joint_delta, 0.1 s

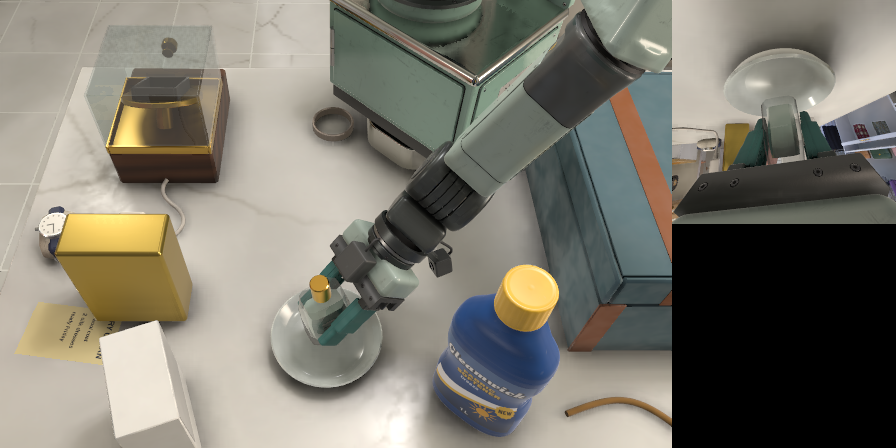R joints -73 63 -31 128 42 -24 37, 390 159 67, 66 -21 -72, 30 95 0, 44. Camera 633 418 738, -42 -41 -81, -71 71 1

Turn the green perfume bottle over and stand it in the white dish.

R473541500498526447511490
